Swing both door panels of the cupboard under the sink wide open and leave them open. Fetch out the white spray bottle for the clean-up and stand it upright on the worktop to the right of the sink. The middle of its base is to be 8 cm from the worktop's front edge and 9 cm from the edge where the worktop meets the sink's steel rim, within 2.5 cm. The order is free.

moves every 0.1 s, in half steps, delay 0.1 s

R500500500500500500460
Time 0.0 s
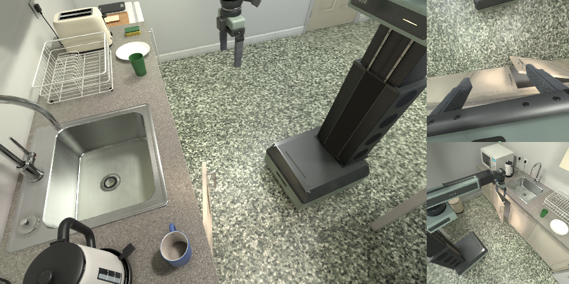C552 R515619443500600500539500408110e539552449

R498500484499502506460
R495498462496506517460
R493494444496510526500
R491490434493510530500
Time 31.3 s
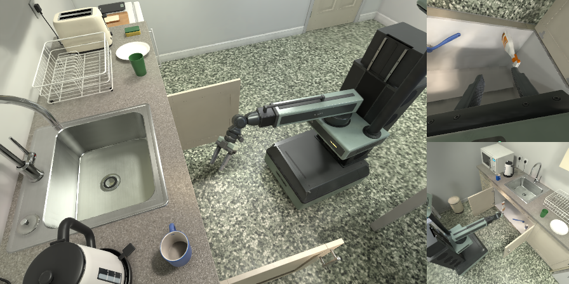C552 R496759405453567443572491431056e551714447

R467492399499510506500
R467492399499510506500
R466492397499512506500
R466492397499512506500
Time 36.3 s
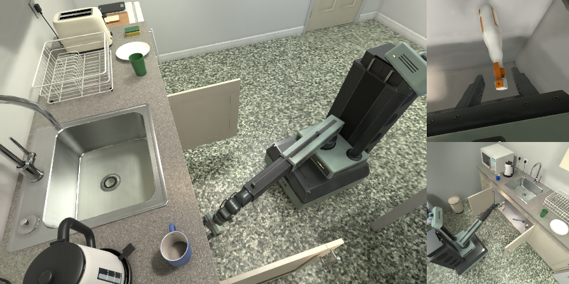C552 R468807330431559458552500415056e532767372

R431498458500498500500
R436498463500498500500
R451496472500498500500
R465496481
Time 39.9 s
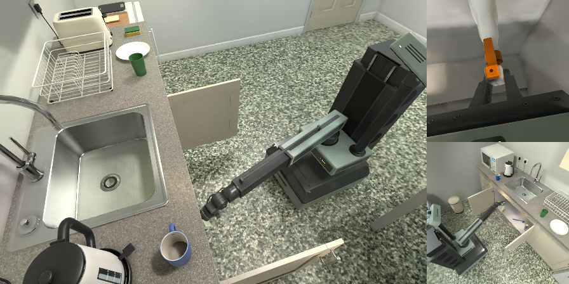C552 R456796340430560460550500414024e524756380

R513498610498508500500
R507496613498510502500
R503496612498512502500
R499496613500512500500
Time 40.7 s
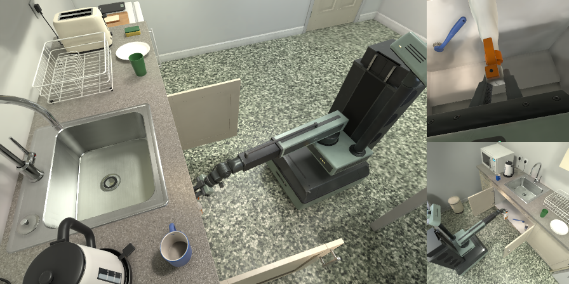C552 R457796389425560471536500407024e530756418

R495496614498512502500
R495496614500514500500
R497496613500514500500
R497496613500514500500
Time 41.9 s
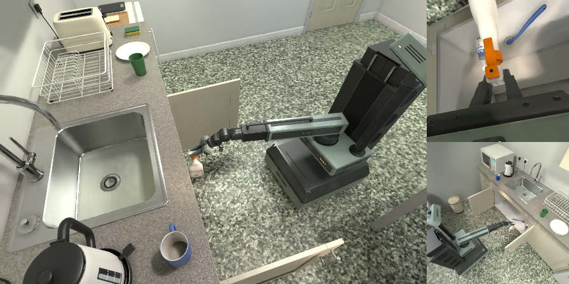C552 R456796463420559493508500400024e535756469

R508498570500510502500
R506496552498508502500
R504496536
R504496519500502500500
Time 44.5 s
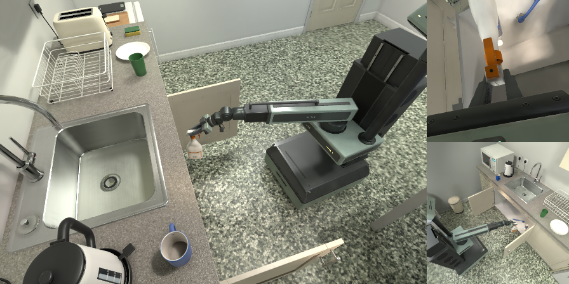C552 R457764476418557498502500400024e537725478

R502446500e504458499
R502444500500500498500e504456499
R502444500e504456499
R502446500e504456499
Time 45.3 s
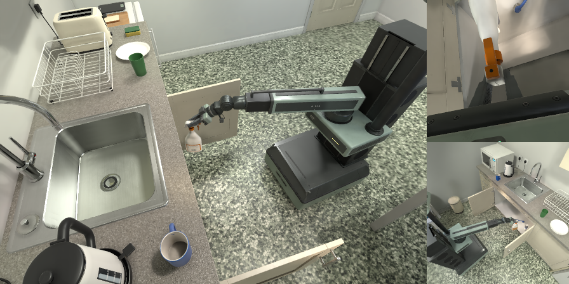C552 R457743476418557498502500400024e537705478

R502448500e502456500
R502446500e504458499
R502446500e504458499
R502444500e504456499
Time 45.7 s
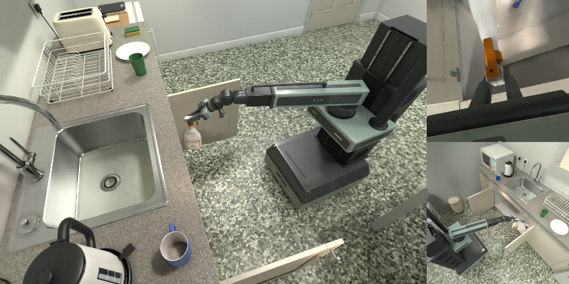C552 R457733476418557498502500400024e537695478

R500448502e502456500
R500448502e502456500
R502446500e504458499
R502446500e504456499
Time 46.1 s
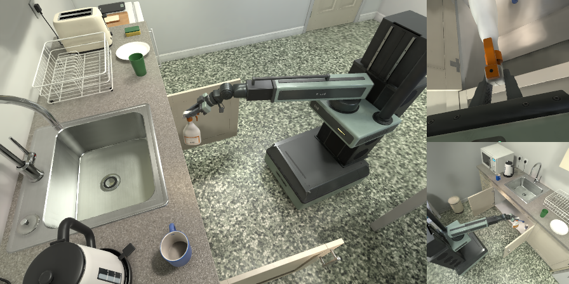C552 R457723476418557498502500400024e537685478

R502448500e502458500
R502446500e504456499
R502448500e504456499
R502452502e500456500
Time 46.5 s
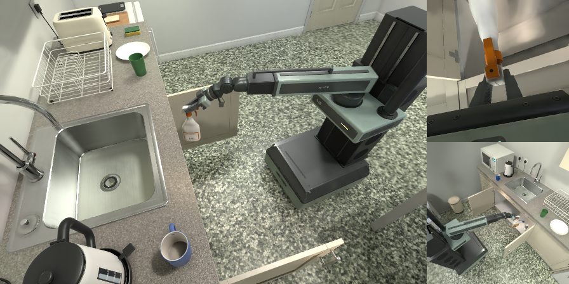C552 R457713476418557498502500400024e537675478

R502460502e498458500
R502468500e500468498
R502476500e498480498
R502484500e500490500
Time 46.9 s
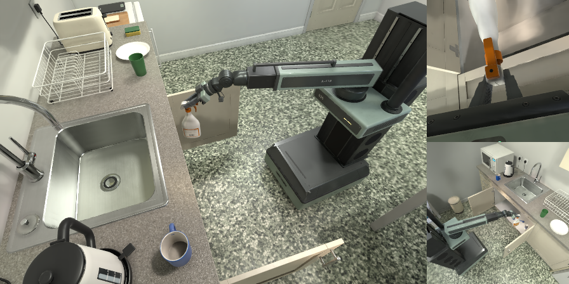C552 R457707476419559498502500400024e536667478

Re500498500
hold
hold
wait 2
R502490500e502494500
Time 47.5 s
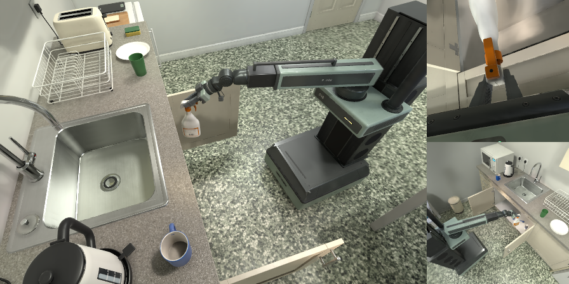C552 R457706476419559498502500400024e536667478

R502482500e502486500
R504474501e502478500
R504466501e502472500
R502460500e502464500
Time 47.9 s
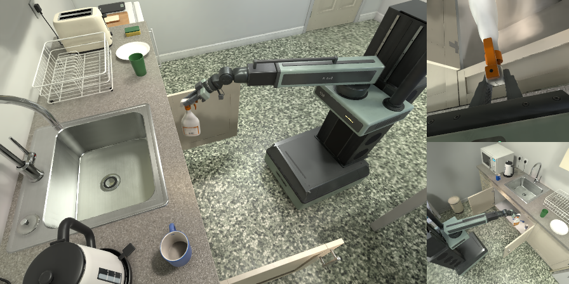C552 R457702476419559498502500400024e536662478

R502454500e502460500
R502448500e504458499
R502442502e506456501
R502440500e508456500
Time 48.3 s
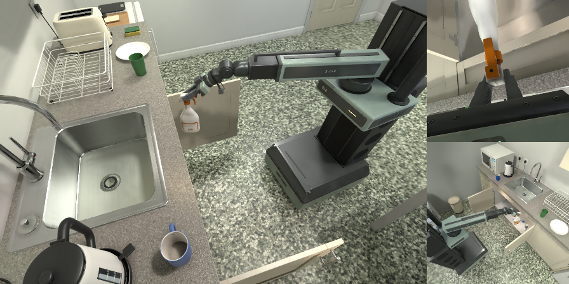C552 R457692476418558498502500400024e537653478

R502442500e506456499
R502448500e502458500
R502448502e502458500
R502448502e502456500
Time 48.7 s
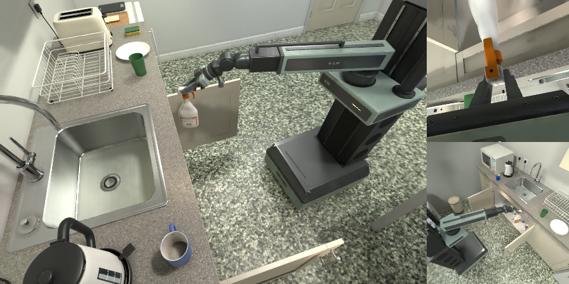C552 R457681476418557498502500400024e537643478

R502448500e502456500
R502444500e504456499
R502444500e504458499
R502448502e502458500
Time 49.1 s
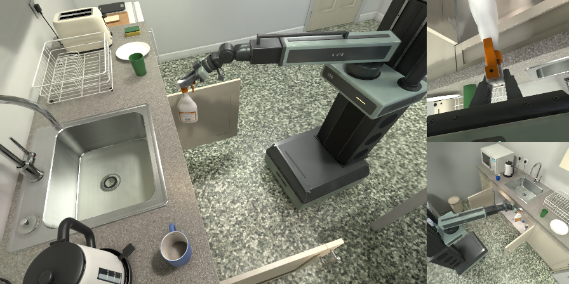C552 R457671476418557498502500400024e537633478

R502450500e502458500
R502446500e504456499
R502444500e504456499
R502446502e504458499
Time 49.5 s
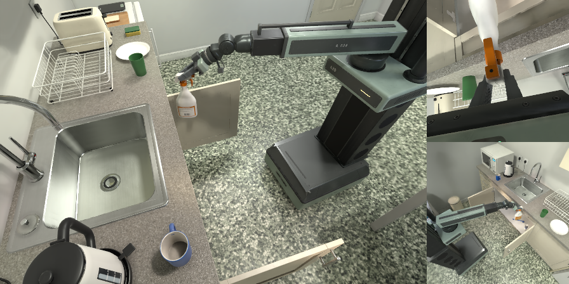C552 R457661476418557498502500400024e537623478

R502446502e504456499
R504446499e504456499
R502446500e504456499
R502446500e502456500
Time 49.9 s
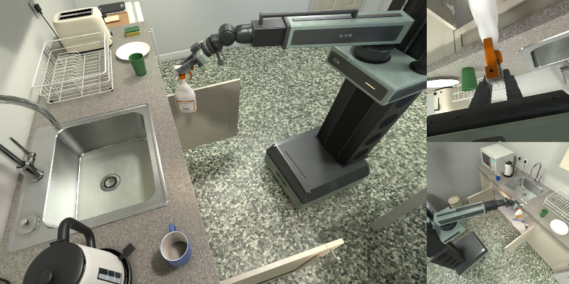C552 R457651476418557498502500400024e537613478

R502448502e502456500
R504448501e502456500
R502446500e504458499
R502446500e504456499
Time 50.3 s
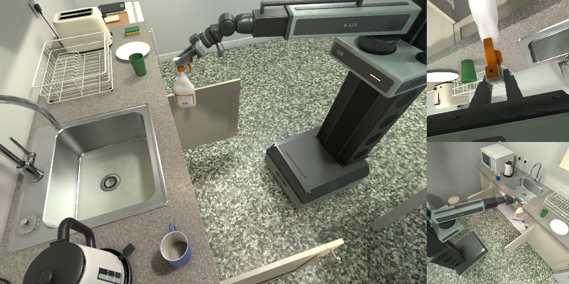C552 R457641476418557498502500400024e537603478

R502446500e504456499
R502448502e502458500
R502448502e502456500
R502446500e504456499
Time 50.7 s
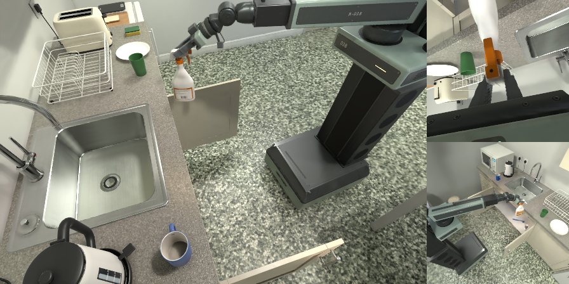C552 R457631476418557498502500400024e537593478

R504446499e504458499
R504448499e504456499
R502454502e500456500
R502460500e496458499
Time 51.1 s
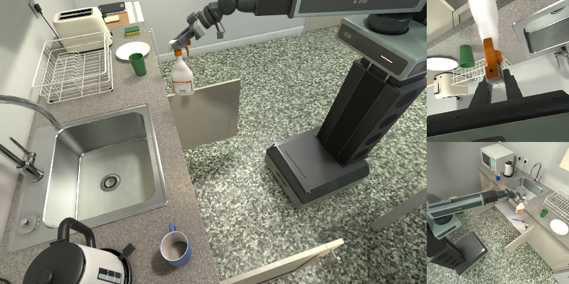C552 R457622476419558498502500400024e537583478

R502468500e500468498
R502476500e500480498
R502486502e500490500
hold
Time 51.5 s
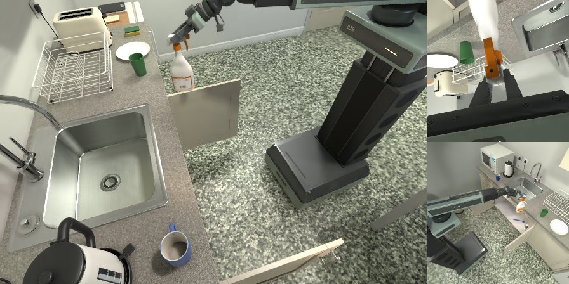C552 R457617476419559498502500400024e536578478

hold
R500496500
R488496501
R471496500
R451496501
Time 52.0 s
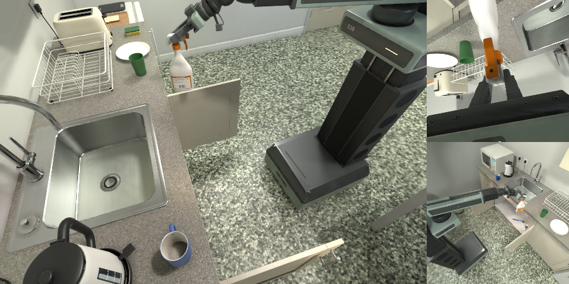C552 R455617476419559498502500400024e533578478

R436496500
R422496501
R410498502
R404498503500502500500
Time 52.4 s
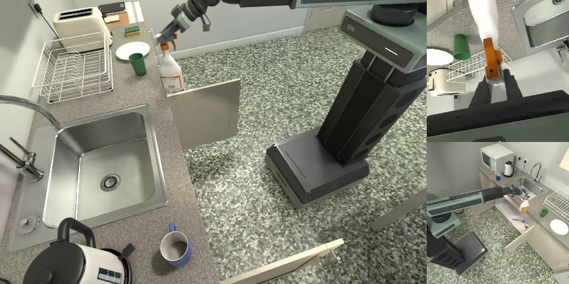C552 R439617476419559498502500400024e515578478

R406496503
R418496502
R433496503
R449496503
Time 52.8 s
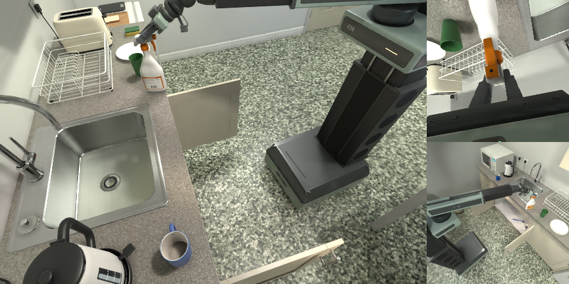C552 R419617477419559499501500400024e496578478

R464496502
R484496502
R498496500
hold
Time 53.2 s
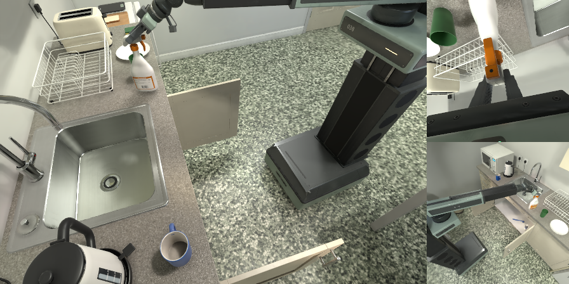C552 R411617477419559499501500400024e491578478

hold
hold
hold
R506496501
hold
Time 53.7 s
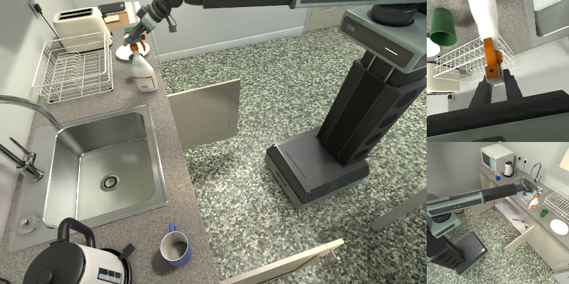C552 R412617477419559499501500400024e491578478

hold
R502496500500500500500
hold
hold
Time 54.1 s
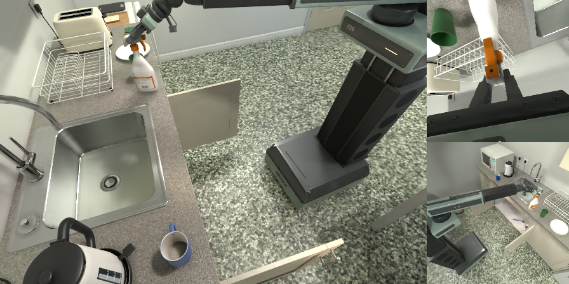C552 R412617477419559499501500400024e491578478

hold
R504496501
R504498501
hold
R504500499e504506499
R504502499e500512500
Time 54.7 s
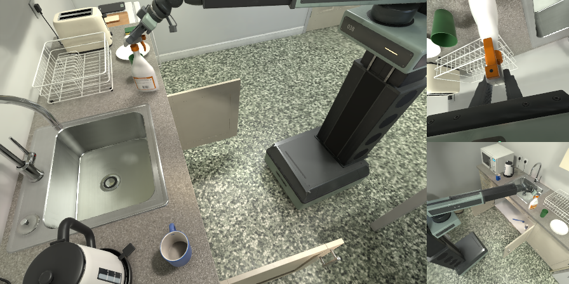C552 R412618477420559499501500400024e491578478

R502504500e500510500
R502504502e498510500
R504504501e500510500
R504504501e504510499
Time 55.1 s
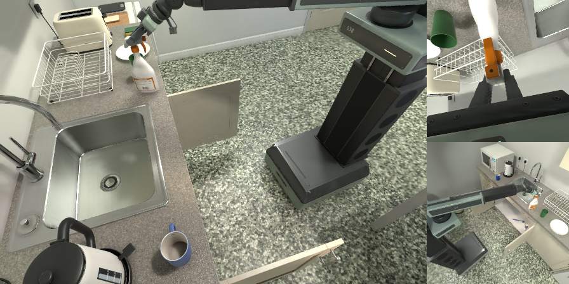C552 R412620477419559499501500400024e491580478

R502506500e502512500
R502506500e500512500
R504506499e504512499
R502494500e502498500
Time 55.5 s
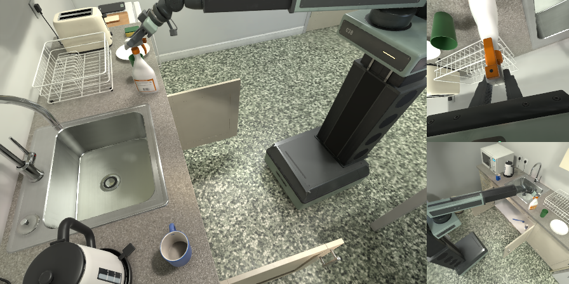C552 R412621477419559499501500400024e491582478

Re498494500
hold
R504494501
hold
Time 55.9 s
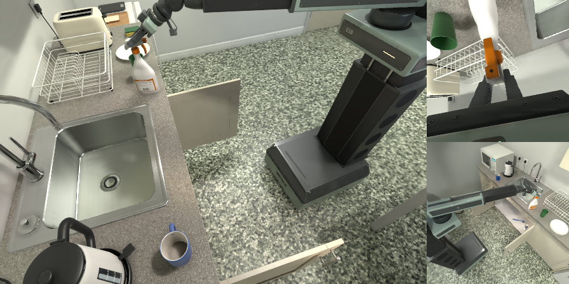C552 R412621477419559499501500400024e491581478

R500500502500500500536
hold
R504498499
hold
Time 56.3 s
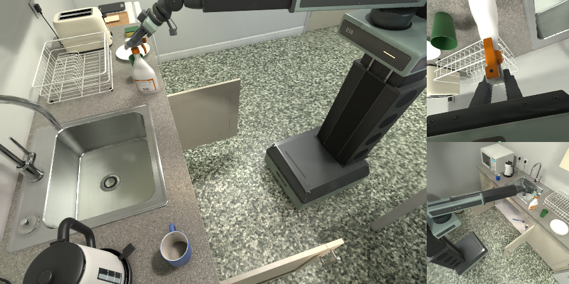C552 R411621477419559499501500400043e490581478

hold
hold
R508500500
R533500501
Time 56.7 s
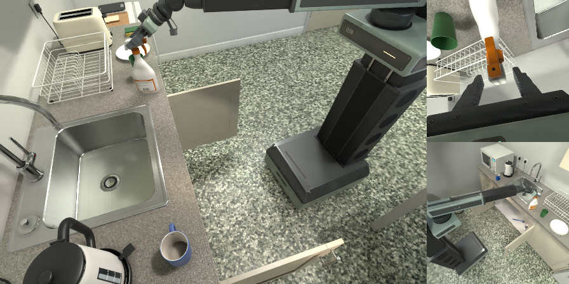C552 R412621477420559499501500400060e491581478

R562500500
R582500502
R591500502
R589500502
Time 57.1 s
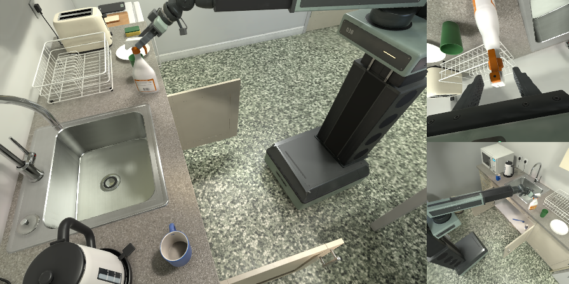C552 R426621477419559499501500400060e508581478

R580502500
R564502500
R545502500
R523502501
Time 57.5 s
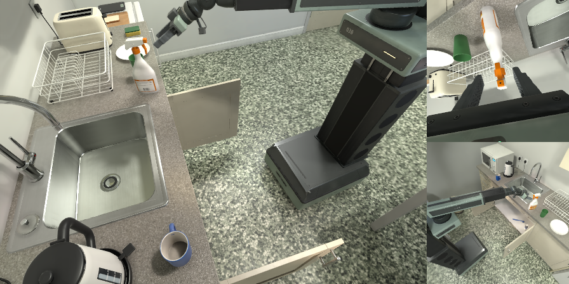C552 R442620478419559499501500400060e522581478

R506502501
hold
hold
hold
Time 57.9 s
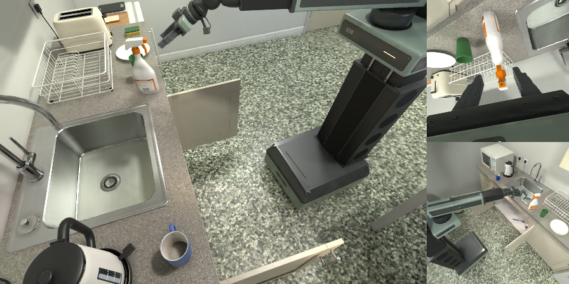C552 R444621478420559499501500400060e523581478

hold
hold
R498500500
hold
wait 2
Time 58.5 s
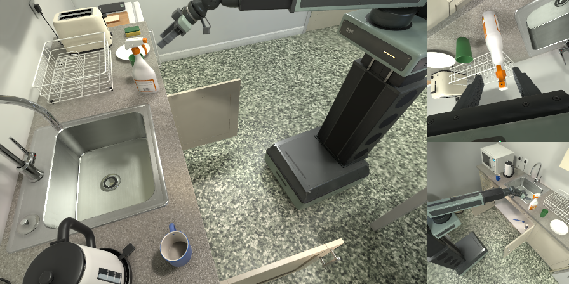C552 R444621478420559499501500400060e523581478

hold
hold
hold
hold
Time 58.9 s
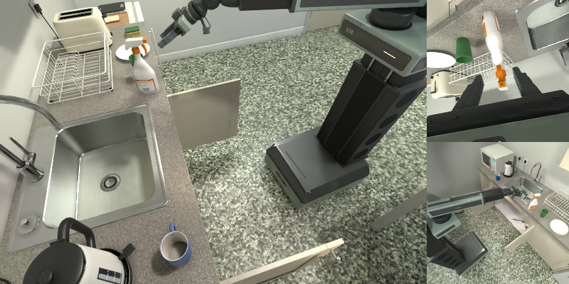C552 R444621478420559499501500400060e523581478

hold
hold
hold
hold
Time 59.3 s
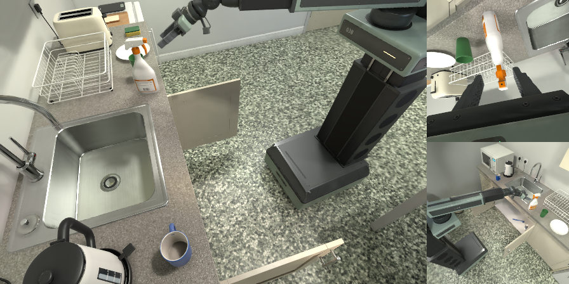C552 R444621478420559499501500400060e523581478

done
